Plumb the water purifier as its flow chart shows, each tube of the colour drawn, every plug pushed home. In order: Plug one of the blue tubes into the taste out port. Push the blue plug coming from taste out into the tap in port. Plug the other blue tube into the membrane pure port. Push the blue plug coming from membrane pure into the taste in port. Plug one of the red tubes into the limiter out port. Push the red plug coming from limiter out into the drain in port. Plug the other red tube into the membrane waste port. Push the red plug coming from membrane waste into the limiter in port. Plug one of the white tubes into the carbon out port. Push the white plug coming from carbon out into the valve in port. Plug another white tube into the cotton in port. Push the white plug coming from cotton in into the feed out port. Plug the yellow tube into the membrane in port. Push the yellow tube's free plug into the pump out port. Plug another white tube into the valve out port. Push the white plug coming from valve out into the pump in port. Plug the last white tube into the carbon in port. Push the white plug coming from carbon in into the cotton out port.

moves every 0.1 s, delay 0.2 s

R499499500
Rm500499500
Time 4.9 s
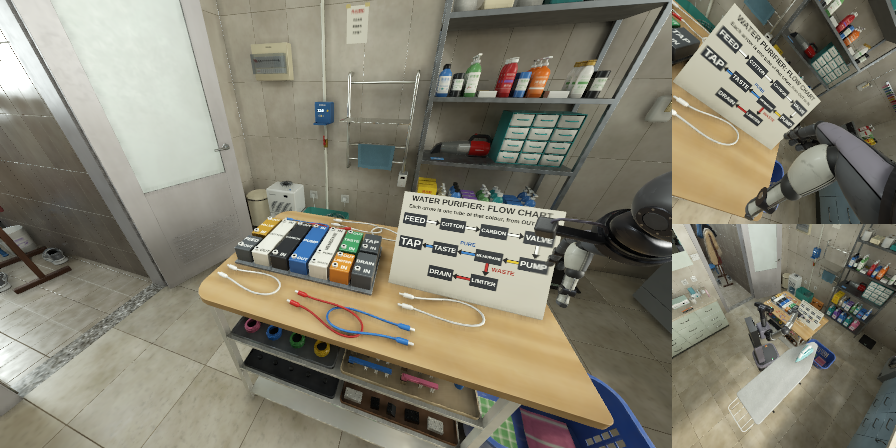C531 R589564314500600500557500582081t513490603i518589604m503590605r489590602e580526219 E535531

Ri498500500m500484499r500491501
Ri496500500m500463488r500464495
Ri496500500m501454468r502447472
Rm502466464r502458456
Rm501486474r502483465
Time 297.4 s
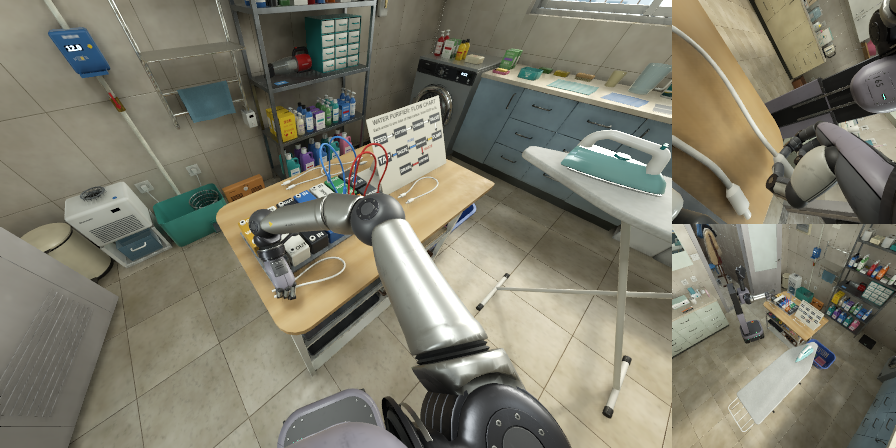C548 R467640316487598485559495419003t514527590i515548592m506538553r492536547e517567314 E482548

R499467504507480489500
R499467504507480489500
R499467504507480490500
R499467503507480490500
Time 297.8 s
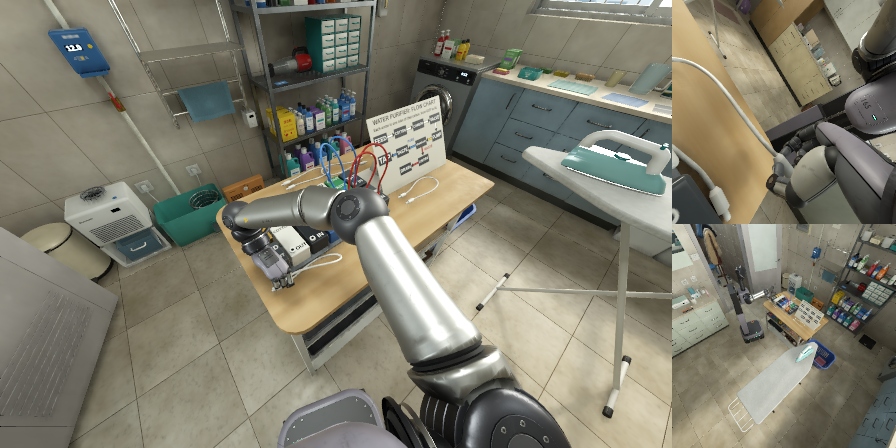C548 R467629318504599490575491434003t514527590i515548592m506538553r492536547e509561310 E482548

R499467504508480490500
R500467503509480490500e484473481
R500468503509480491500e485470479
R500468503509480491500
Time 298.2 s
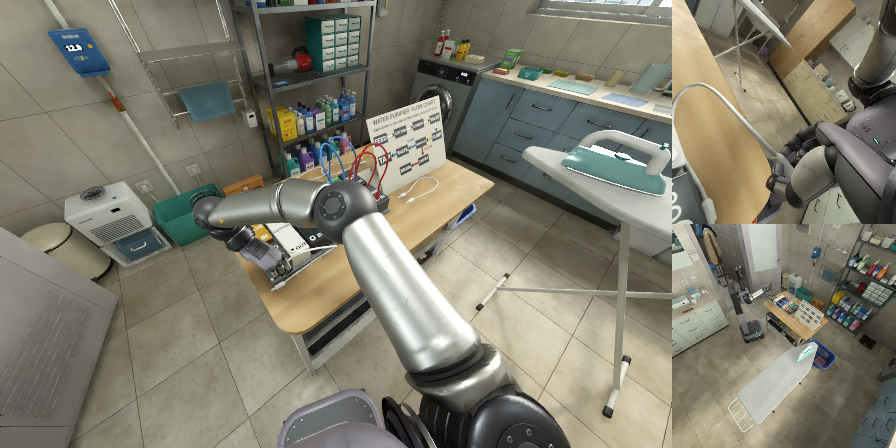C548 R467617320516599501587486453003t514528590i515548592m506538553r492536547e503554306 E482548

R500468503509480492500
R500468503510480492500
R500469503510479493500e497472480
R500471502510479494500e497469476
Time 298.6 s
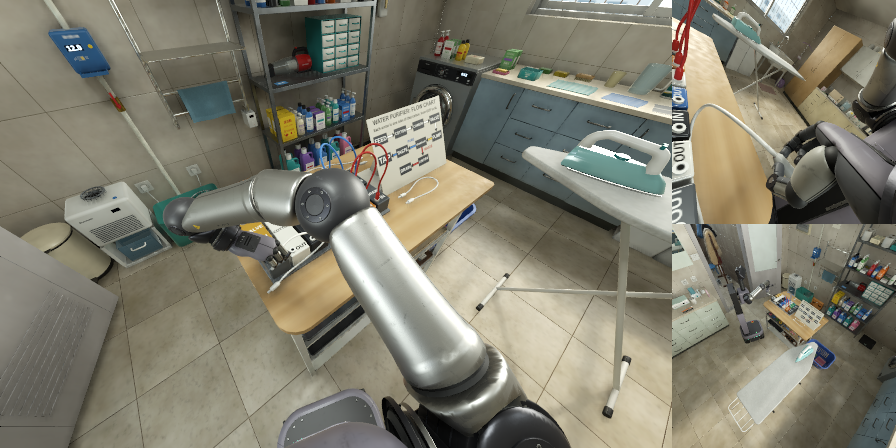C548 R467607322525596516594480473003t514528590i515548592m506538553r492536547e499544299 E482548

R501474502509478494500e500469476
R501475502509478495500
R502476502509478495500
R502476502509478496500
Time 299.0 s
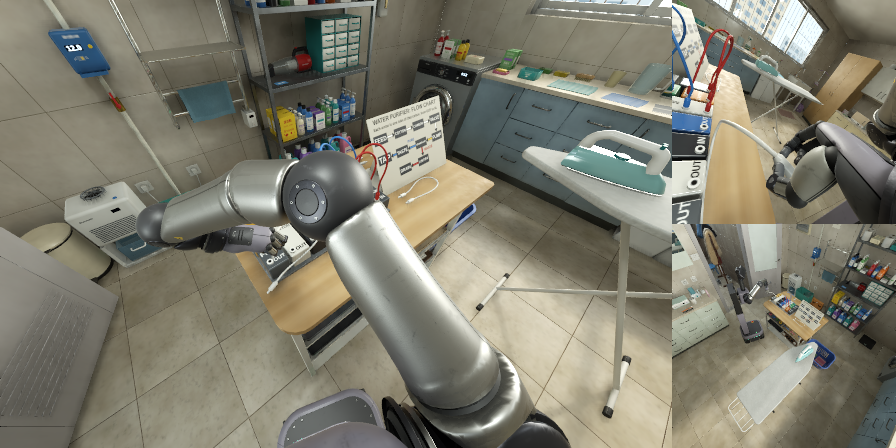C548 R467597324525591533597475494003t514528590i515548592m506538553r492536547e499535292 E482548

R502477502509478497500
R501477502509478497500
R502477502509479498500
R502477502509479498500
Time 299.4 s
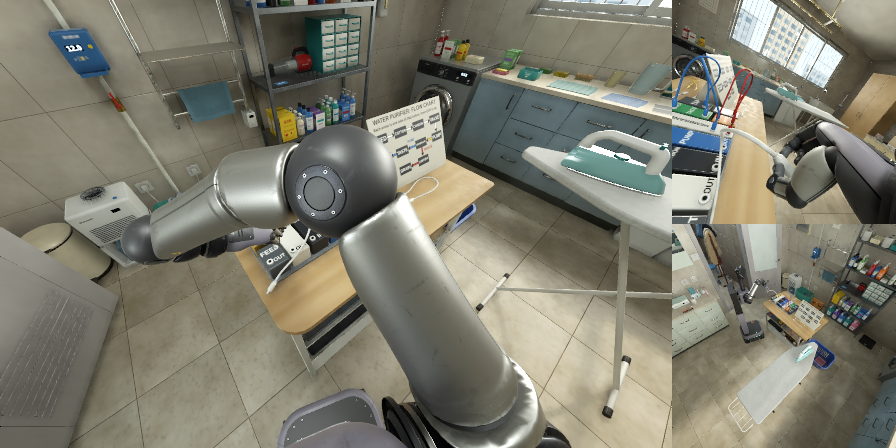C548 R468589325519585549594470517003t514528590i515548592m506538553r492536547e502526287 E482548

R502477502510478499500
R502477502510478499500
R502477502510478500500
R502477502510479500500e530486494
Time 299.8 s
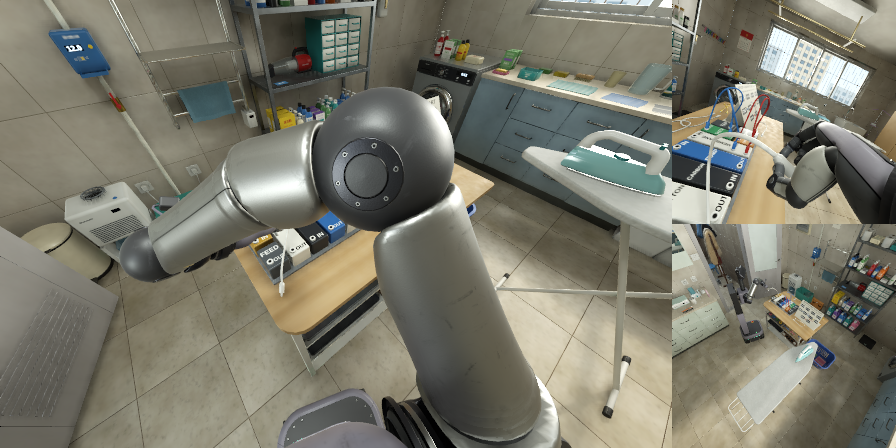C548 R468581327507579561586465536003t514528590i515548592m506538553r492536547e509519282 E482548

R503477503510479501500
R503477503509479501500
R503477504509478502500
R502477503509478502500e540495503
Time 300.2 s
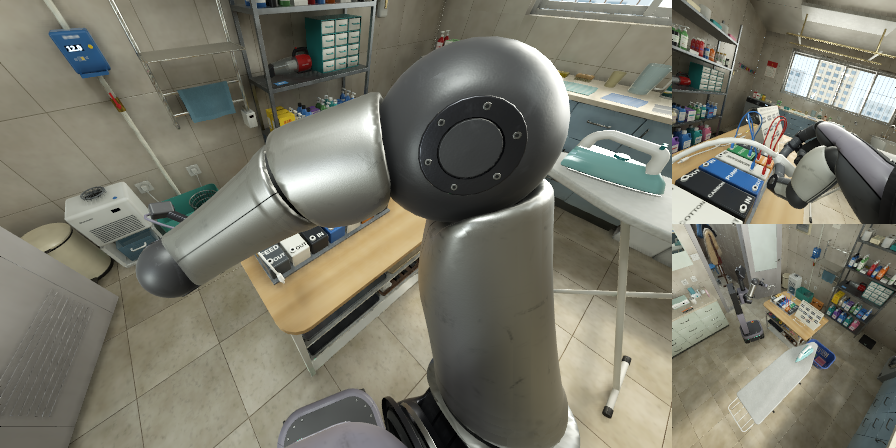C548 R468572328490571569575459553002t514528590i515548592m506538553r492536547e518513280 E482548

R502477503510478503500e544502513
R503478504509479503500e547507518
R503478505509479504500e549511518
R503478505509479504500e549512514
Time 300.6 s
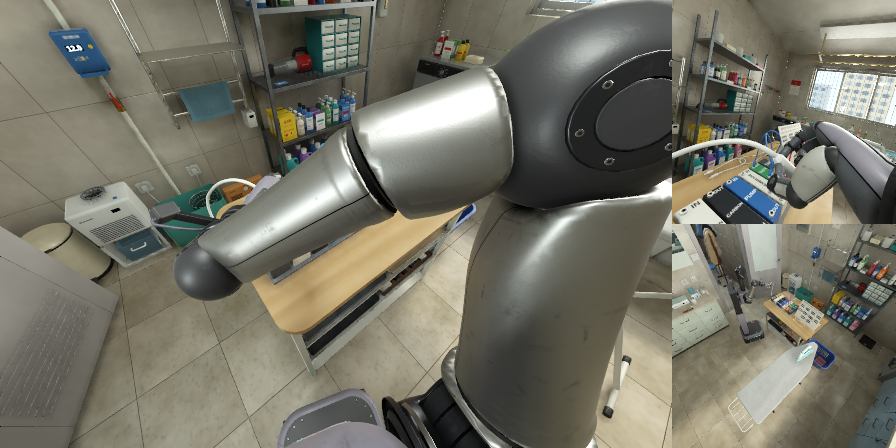C548 R468564330470563571560454566002t513528590i515548592m506538553r492536547e532511280 E482548

R502477504509479505500e549516512
R502477504509479505500e550520512
R502477505508479506500e550524511
R502478506508479506500e548525508
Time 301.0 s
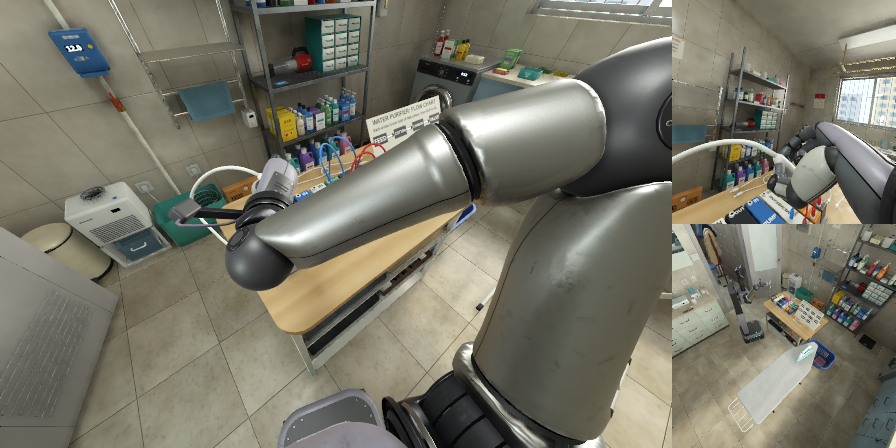C548 R469557331450554567545449574002t513528590i515548592m506538553r492536547e548515285 E482548

R502478506508478506500
R502478505507479507500
R502477505507479507500
R502477505506479508500
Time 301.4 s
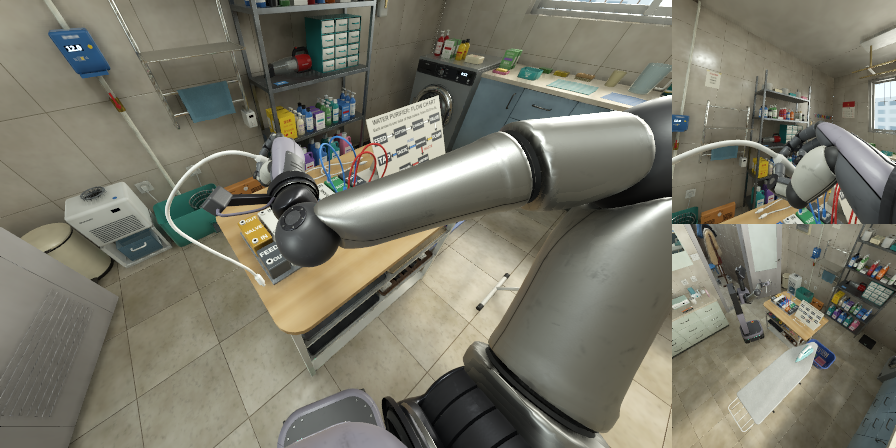C548 R469549333431544557529445578002t513528590i515548592m506538553r492536547e564523288 E482548

R501478505506479508500
R501479505505480508500
R501482504504483506500
R501486504503487505500
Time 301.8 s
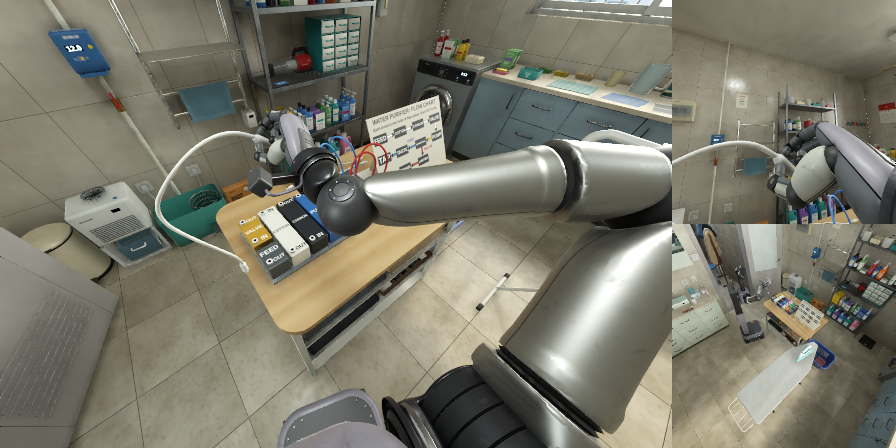C548 R469541334415533541514441579002t513528590i515548592m506538553r492536547e576532288 E482548

R500491502502492503500
hold
hold
hold
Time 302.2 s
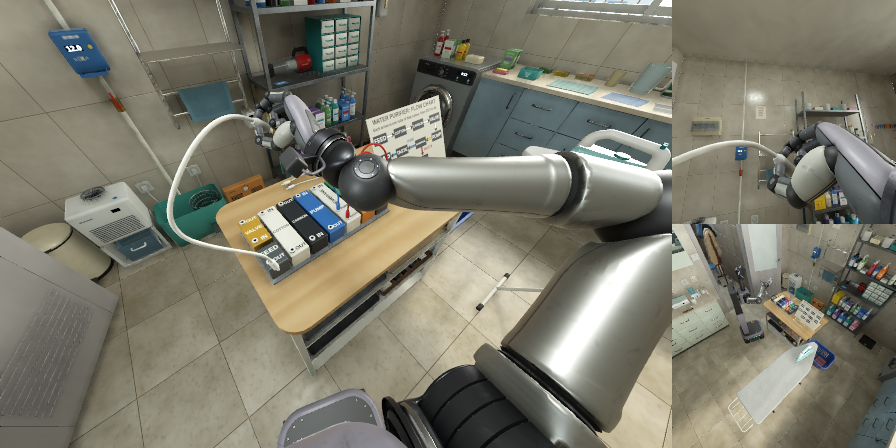C548 R469535335407526527505438578002t513528590i515548592m506538553r492536547e581539289 E482548

hold
hold
hold
hold
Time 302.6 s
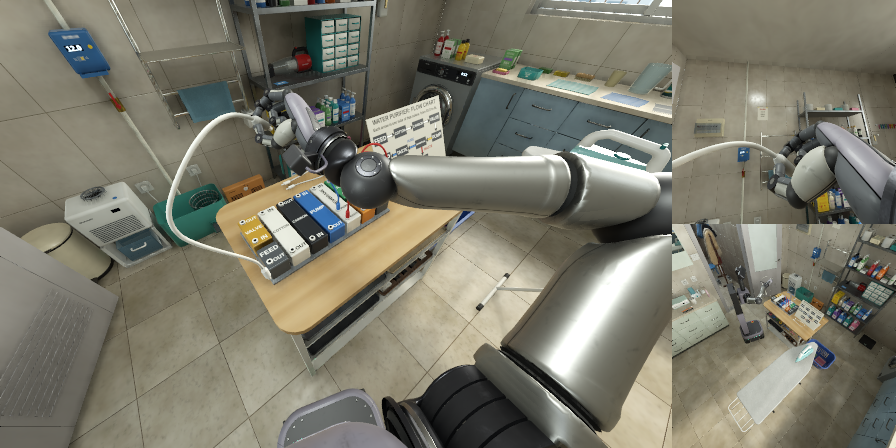C548 R469535335407526526504438578002t513528590i515548592m506538553r492536547e581539289 E482548

hold
hold
hold
hold
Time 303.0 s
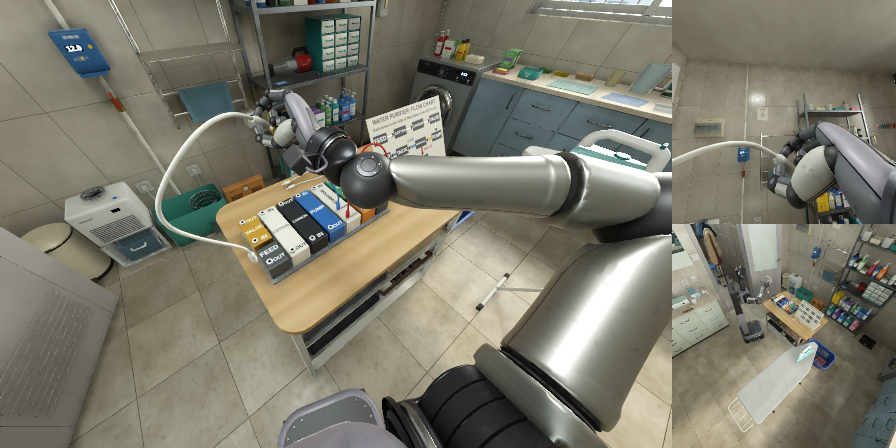C548 R469535335407526526505438578002t513528590i515548592m506538553r492536547e581539289 E482548

hold
hold
hold
hold
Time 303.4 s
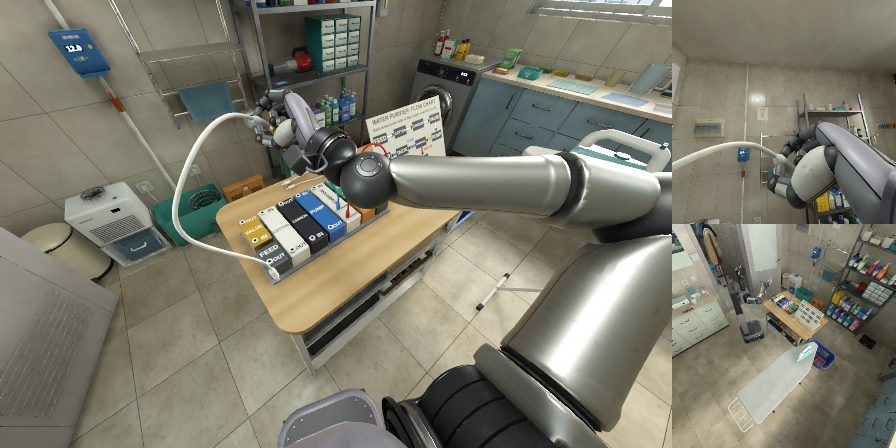C548 R469535335407526526505438578002t513528590i515548592m506538553r492536547e581539289 E482548

hold
hold
hold
hold
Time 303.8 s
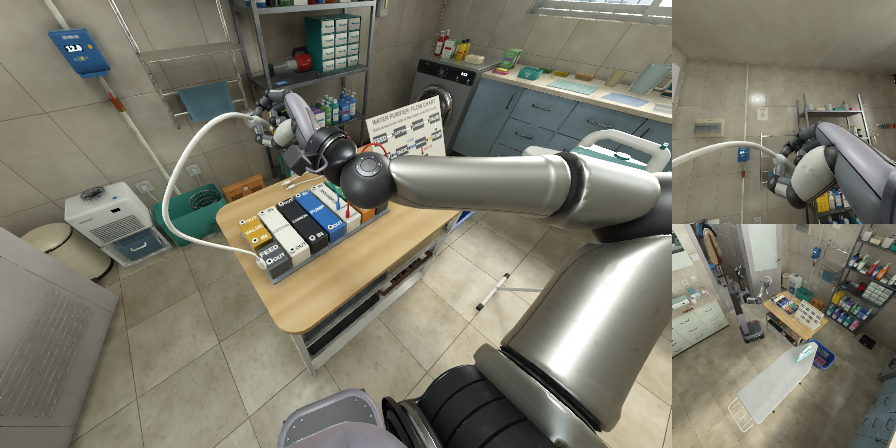C548 R469535335407526526504438578002t513528590i515548592m506538553r492536547e581539289 E482548

Rt504517491i504483487
hold
hold
hold
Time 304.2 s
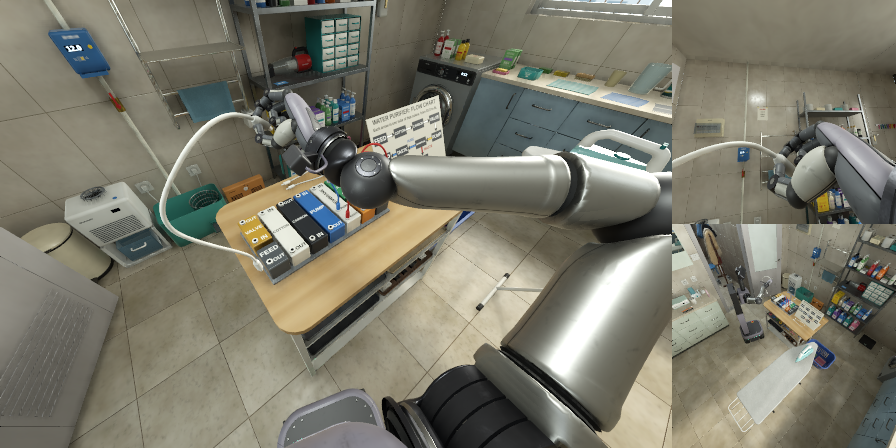C548 R469535335407526526505438578002t513528590i515548592m506538553r492536547e581539289 E482548

hold
hold
hold
hold
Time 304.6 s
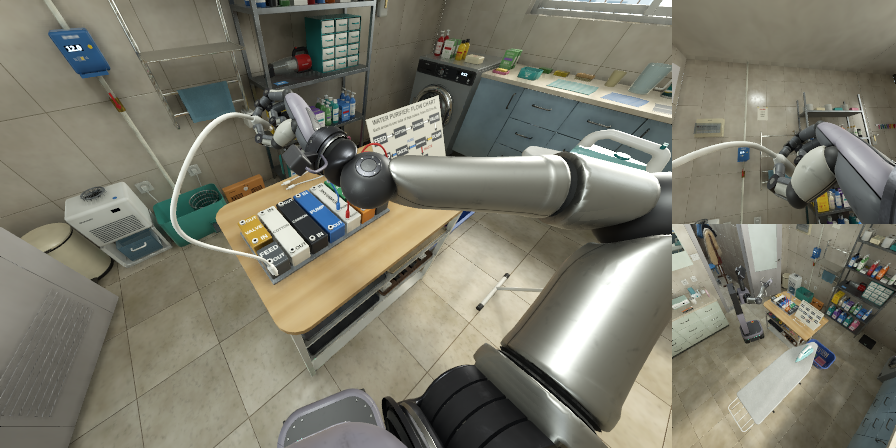C548 R469535335407526526504438578002t513528590i515548592m506538553r492536547e581539289 E482548

hold
hold
hold
hold
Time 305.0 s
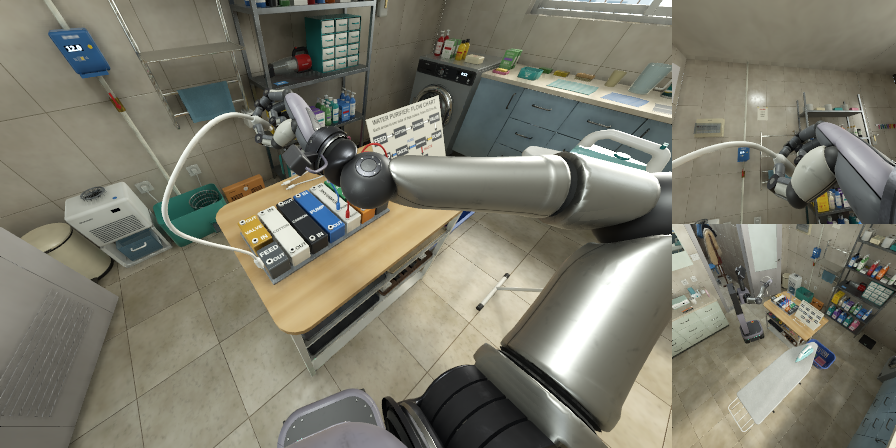C548 R469535335407526526505438578002t513528590i515548592m506538553r492536547e581539289 E482548

hold
hold
hold
hold
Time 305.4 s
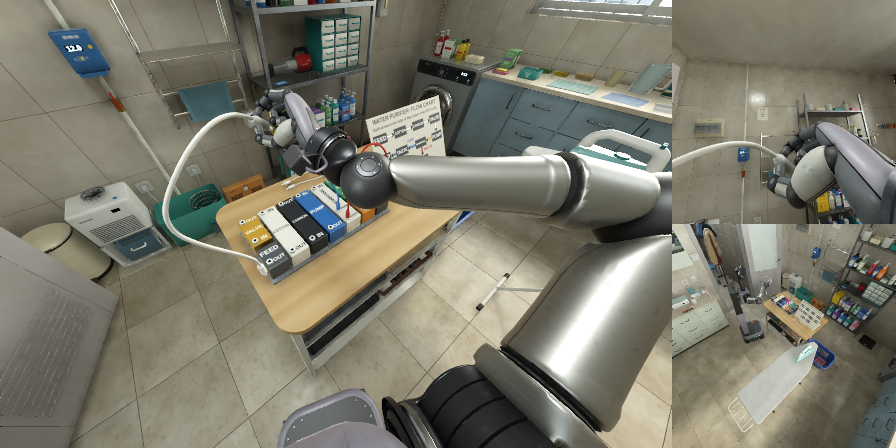C548 R469535335407526526505438578002t513528590i515548592m506538553r492536547e581539289 E482548

hold
hold
hold
hold
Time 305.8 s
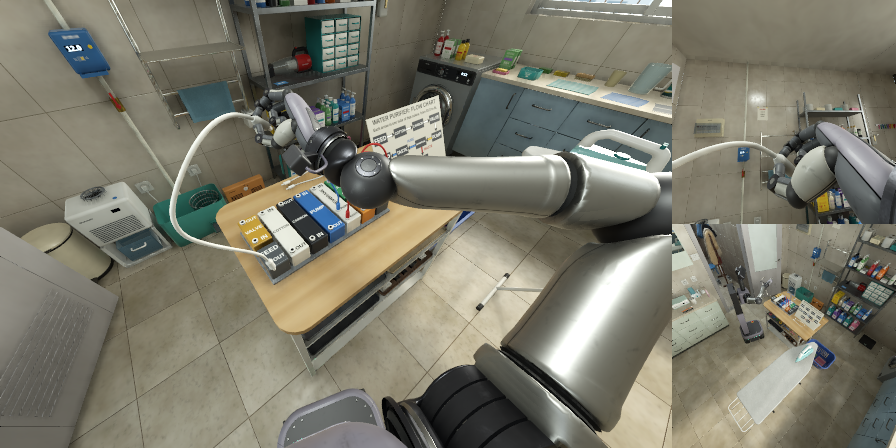C548 R469535335407526526505438578002t513528590i515548592m506538553r492536547e581539289 E482548

Rt505517491
hold
hold
hold
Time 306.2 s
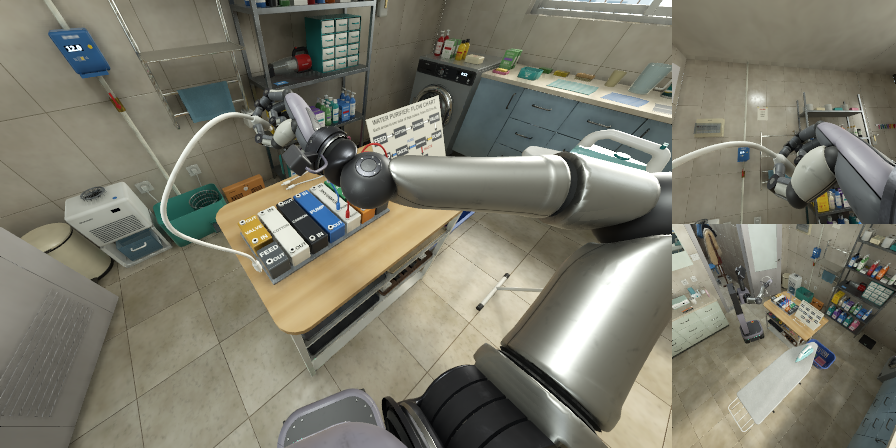C548 R469535335407526526505438578002t513528590i515548592m506538553r492536547e581539289 E482548

hold
hold
hold
R496500508
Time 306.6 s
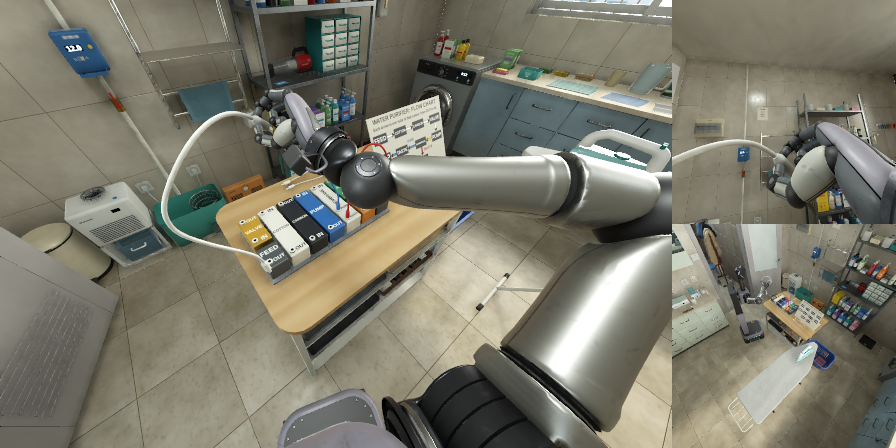C548 R469535335407526526505438578002t514528590i515548592m506538553r492536547e581539289 E482548

R492500519500499501500
R486500537501498502500
R482500551501498503500
R479501561501498503500
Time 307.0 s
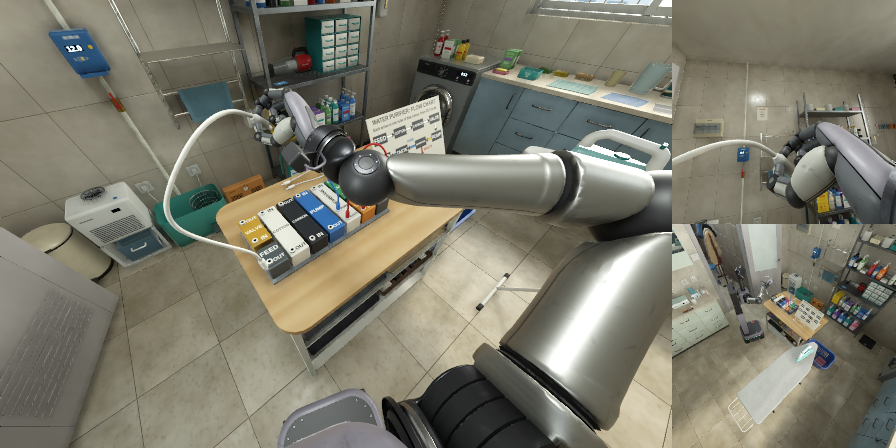C548 R469535338407525526504438578002t514528590i516548592m506538553r492536547e580539291 E482548

R477501564500498503500
R476500565501498503500
R476499565501498503500
R477499565501498504500
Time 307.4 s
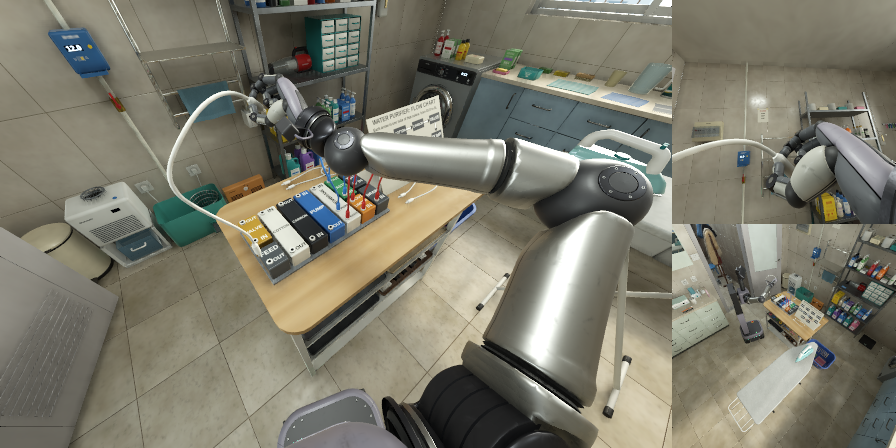C548 R462535356405522523504437578002t515528590i516548592m506538553r492536547e571542300 E482548

R477500565501498504500
R478503562500499504500
R480510557499499503500
R486527543496500503500
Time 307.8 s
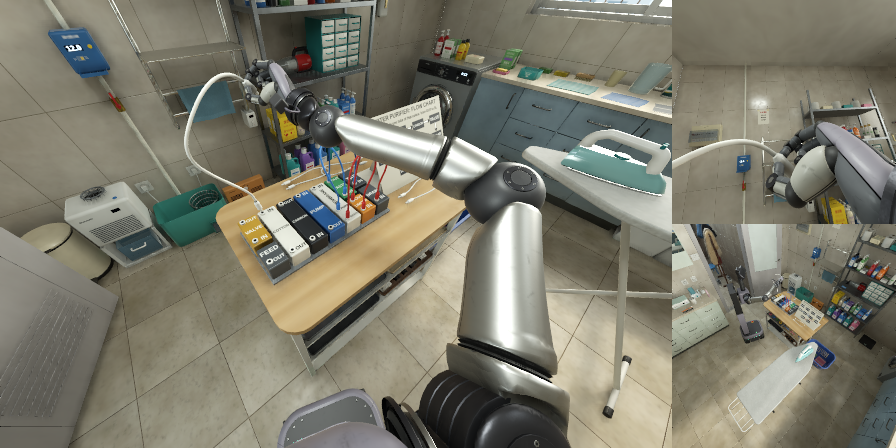C548 R454534379404518520504436577002t515528590i516548592m506538553r492536547e556552311 E482548

R492544528493501503500
R497558514492502503500
R499563504491502503500t503516492
R499567500490502503500
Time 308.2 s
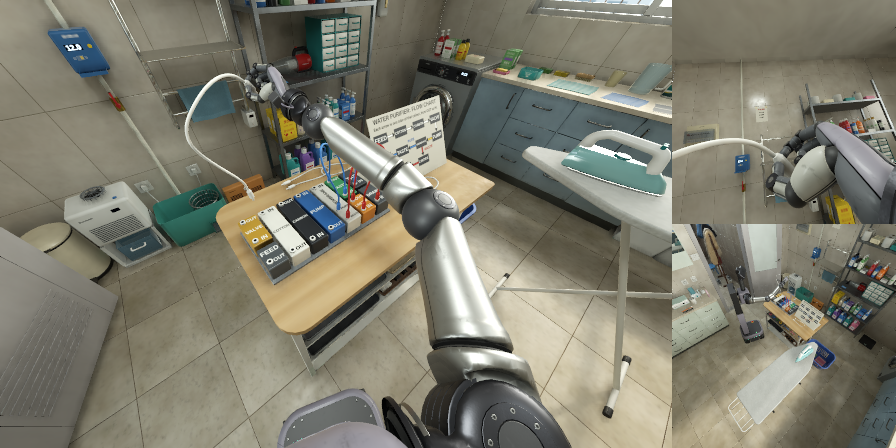C548 R449542395403516519505439579002t515528590i516548592m506538553r492536547e540569317 E482548

R499568499490502502500
R499569498490502502500
R499568498490502502500
R499565498489502503500
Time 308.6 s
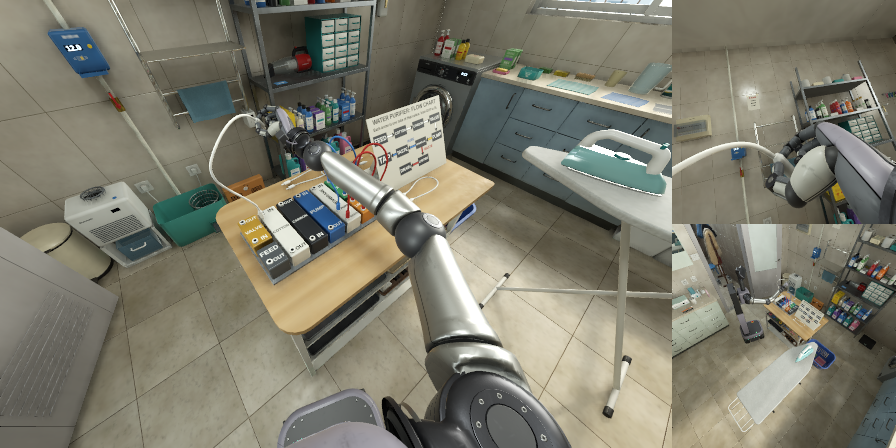C548 R448565397403515519509449585003t515528590i516548592m506538553r492536547e540583316 E482548

R498562498487502503500
R499557499485502503500
R499553499484503503500
R499550499483503503500
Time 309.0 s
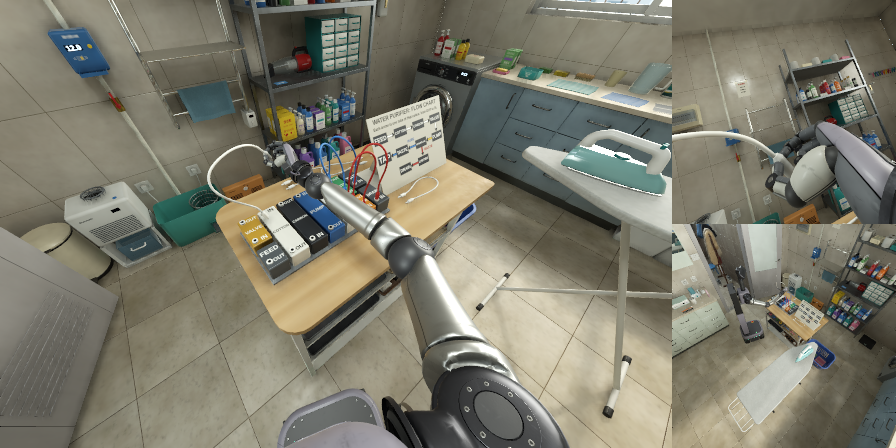C548 R448588396403515519512461591003t515528590i516547592m506538553r492536547e538597313 E482548

R499549498482503503500
R500547499482503503500
R500545499483503503500
R499537499487502503500
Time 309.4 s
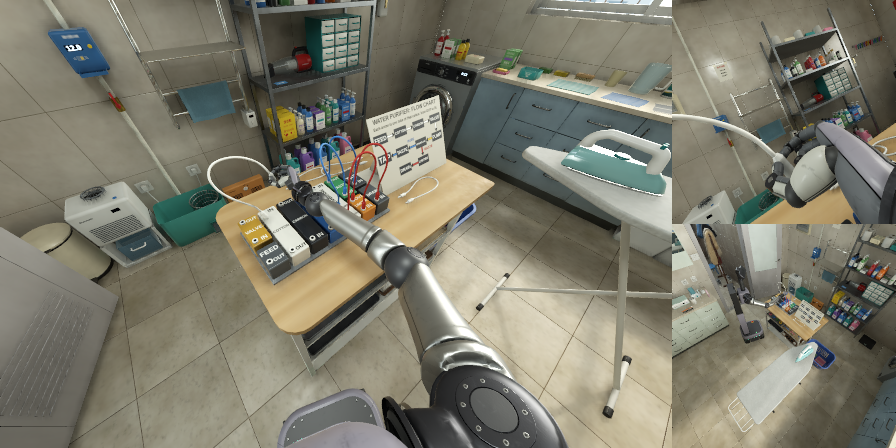C548 R448606396403515519516480597003t515527590i516547592m506538553r492536547e537601311 E482548

R499528499490501502500
R499515499
hold
hold
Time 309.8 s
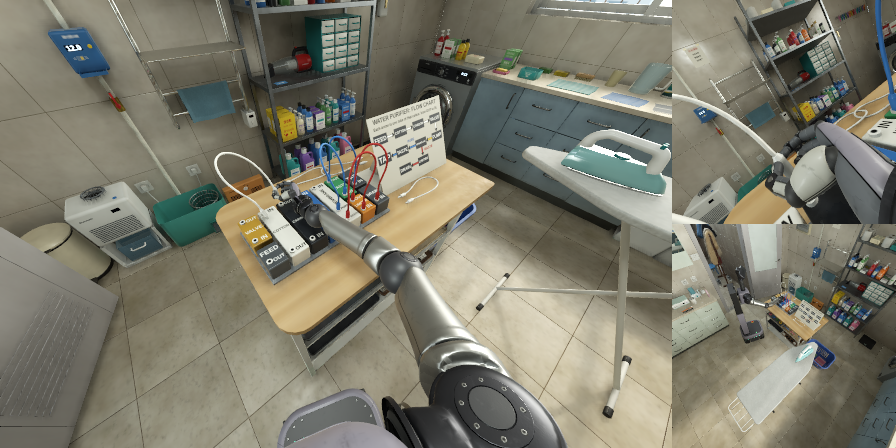C548 R448620396403515519519498598003t516527590i516547592m506538553r492536547e535604310 E482548

hold
R500499499
hold
hold
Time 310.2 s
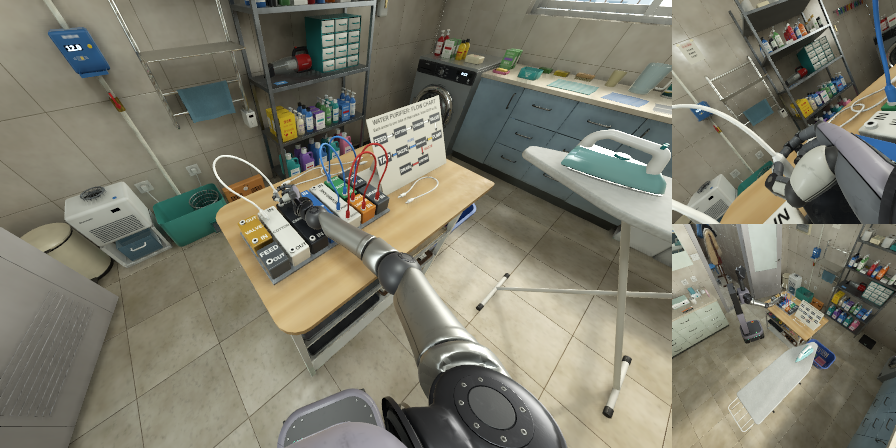C548 R448621396403515519519500598003t516527590i516547592m506538553r492536547e534604310 E482548

hold
hold
hold
hold
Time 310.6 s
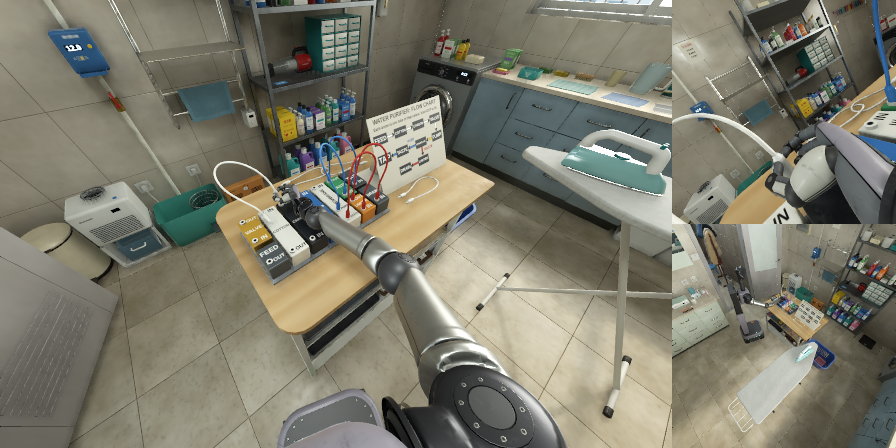C548 R448622396403515519519500598003t516527590i516547592m506538553r492536547e534604310 E482548

hold
Rt501517492
hold
hold
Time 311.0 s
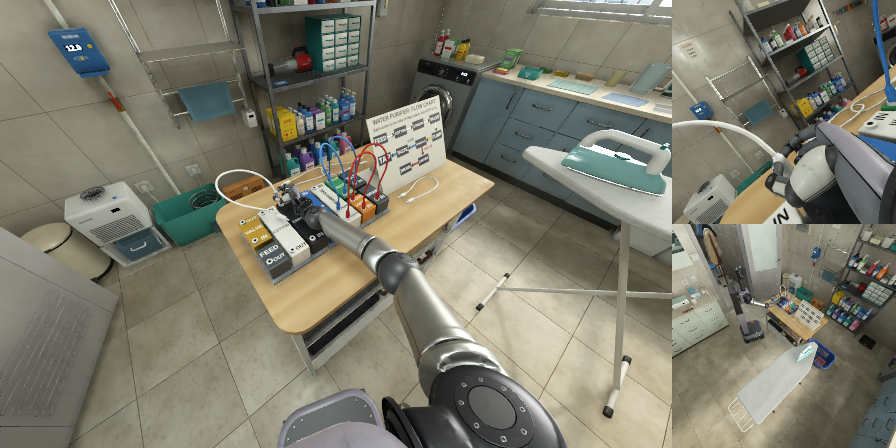C548 R448622396403515519519500598003t516527590i516547592m506538553r492536547e534604310 E482548

hold
hold
hold
R499499499
R499503499500500501500
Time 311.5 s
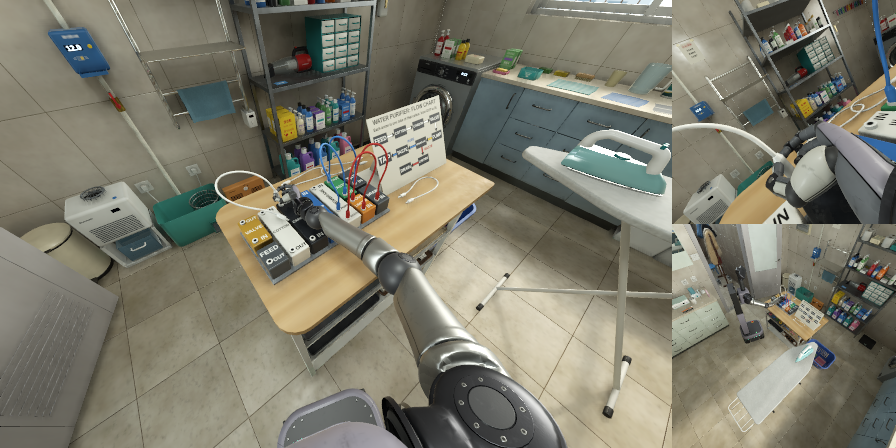C548 R448622396403515519519500598003t515528590i515548592m506538553r492536547e534604310 E482548

R501508499501500502500
R501511498
R502511498
R501508499
R500506499
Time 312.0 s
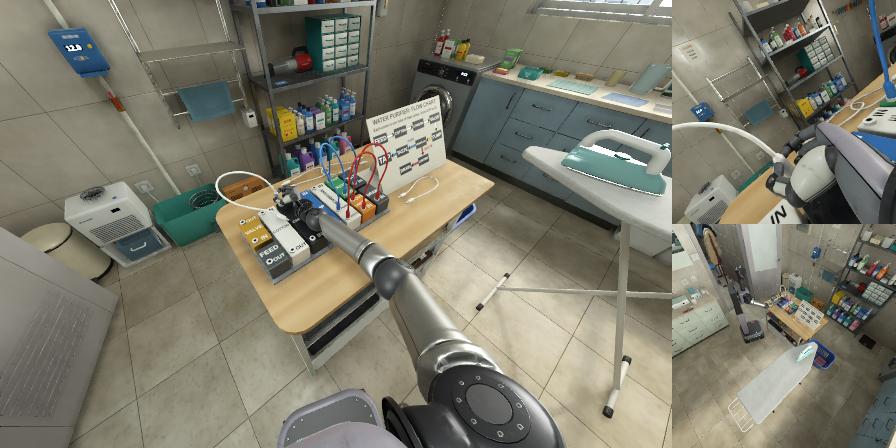C548 R448624396403514519519500598003t515528590i515548592m506538553r492536547e532608307 E482548

R500504499
hold
hold
hold
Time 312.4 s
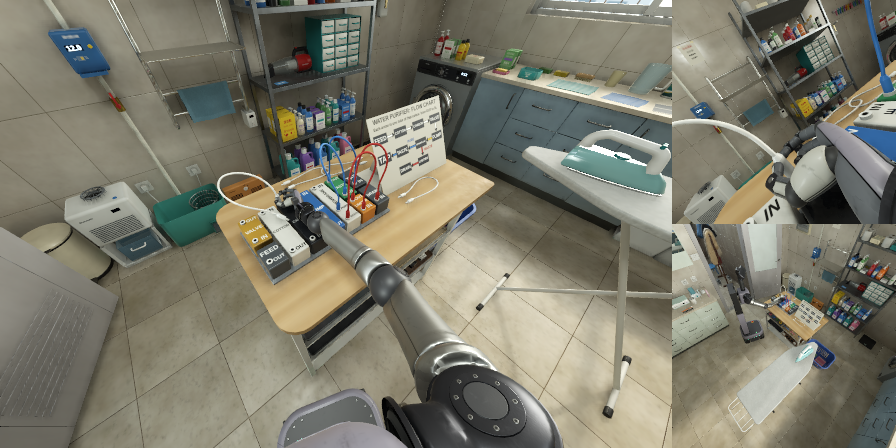C548 R449626397403513519519499598003t515528590i515548592m506538553r492536547e530611306 E482548

hold
hold
hold
R499499498499500495500
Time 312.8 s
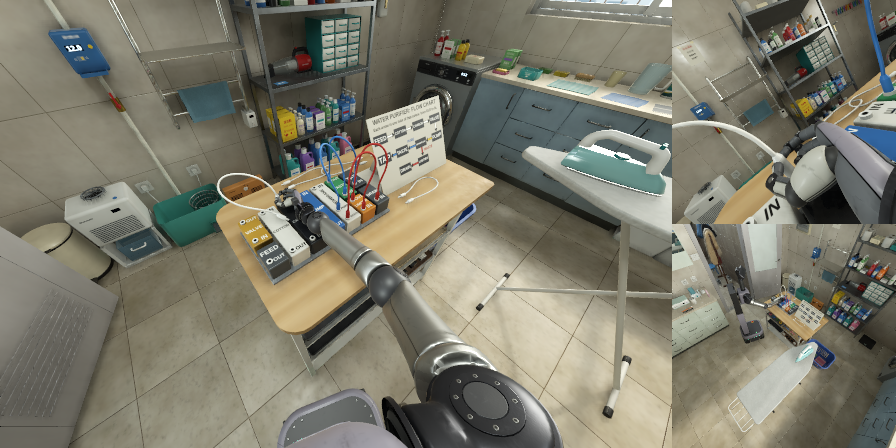C548 R449626397403513519519499598002t515528590i516548592m506538553r492536547e529611306 E482548

R499499498498500491500t501514493i503485489
R502499498497500486500t501512495i503487491e521453525
R504500498496500482500t501511496i502488492
R506501499496500480500t501509496i502489492
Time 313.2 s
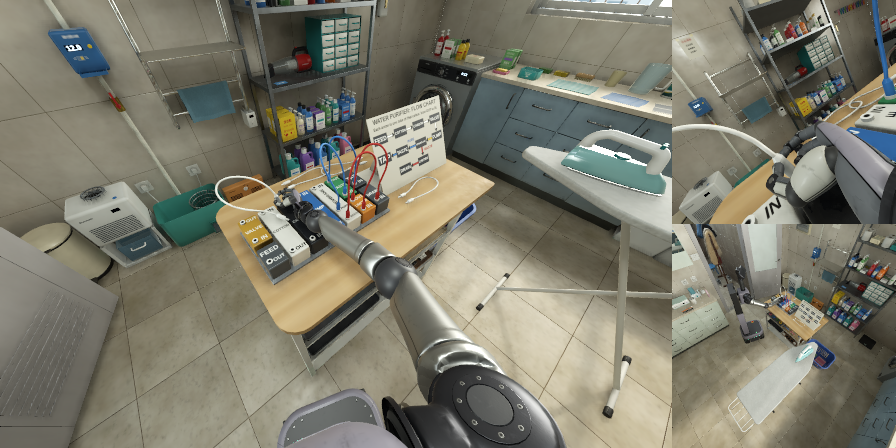C548 R448626396404519519519499598003t514528590i516548592m506538553r492536547e532607308 E482548

R507502499496501479500i502489493
R507502501496501483500t502509497i501490493
R506502500t501508497
R504503500
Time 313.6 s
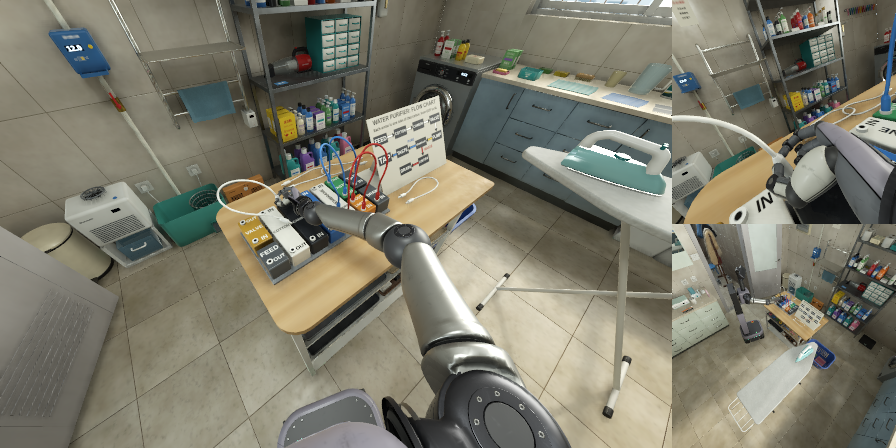C548 R449627396410540518519499598003t514527590i516548592m506538553r492536547e535588316 E482548

R502503499499500498500
hold
Ri502491494
hold
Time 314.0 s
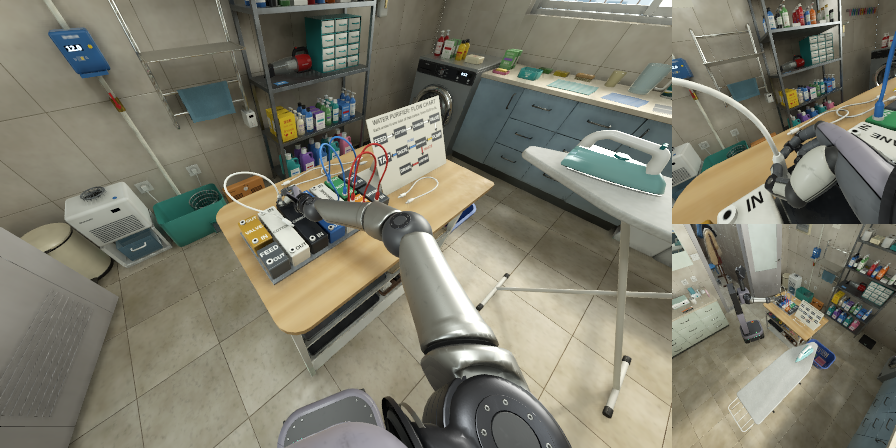C548 R451627396413546518520500598004t515526591i516548592m506538553r492536547e533580317 E482548

Ri501491495
hold
hold
R498502498502500499500t501513494i503489493
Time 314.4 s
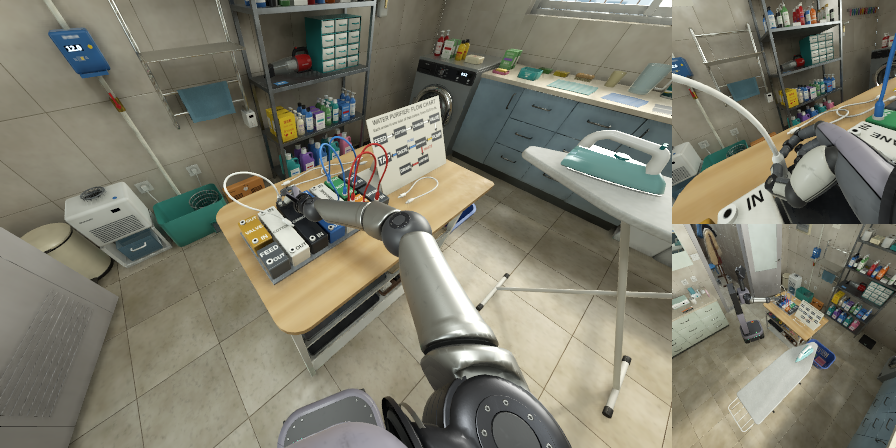C548 R451627396413547517520500598004t515526591i516548592m506538553r492536547e533580317 E482548

R497503498504500499500t502521488i504482487m500500501r500500501
R497505498506500499500t503527481i506477480
R498506498506499499500r499500500
R500507498506500499500t503528480i506476479m500500499r500500499
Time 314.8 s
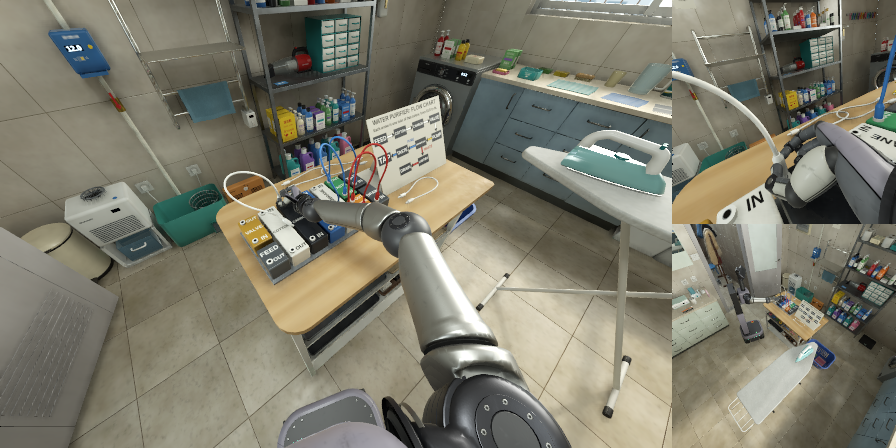C548 R450627396414547519520497598004t515526591i515548592m506538553r492536548e533580317 E482548

R501507499505500499500e505516497
R500507499505500499500t503527480
R499507499504500499500
R498508499504500499500
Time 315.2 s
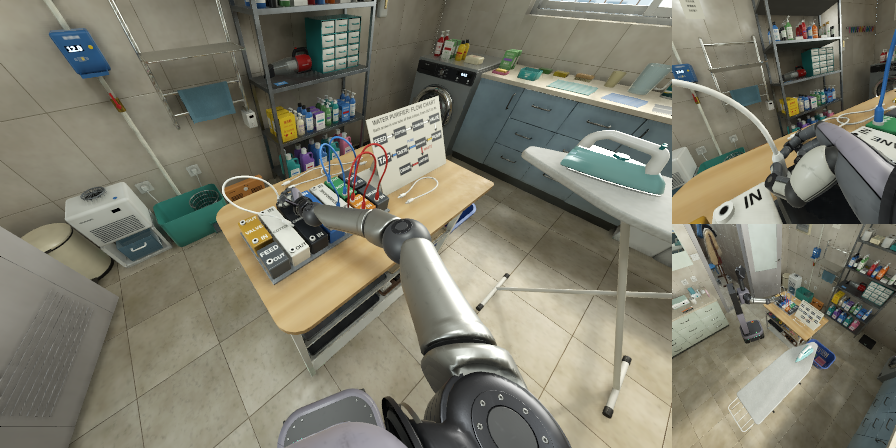C548 R451628396414546522520490597004t516527592i516548592m506538553r492536547e534585317 E482548

R497508499504499499500
R496509498504499499500
R496509498504499499500
R496510498504500499500
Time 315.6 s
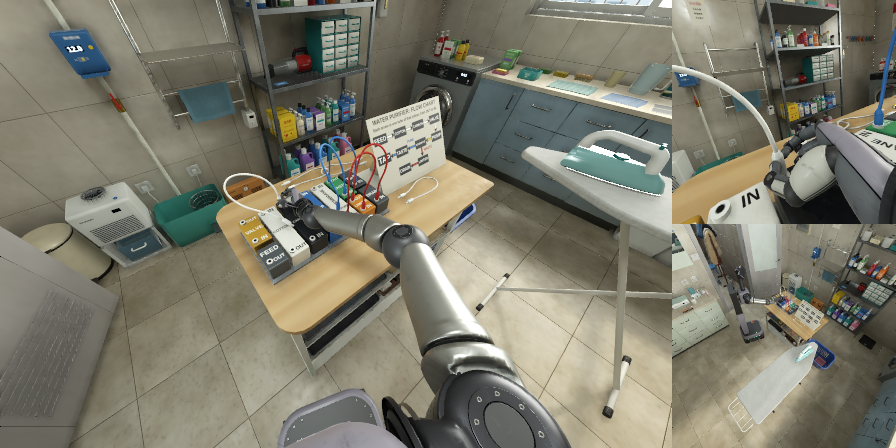C548 R450629397415546525520484597003t518527591i516548592m506538553r492536547e534588316 E482548

R497511498503500498500
hold
R498511498501499499500
hold
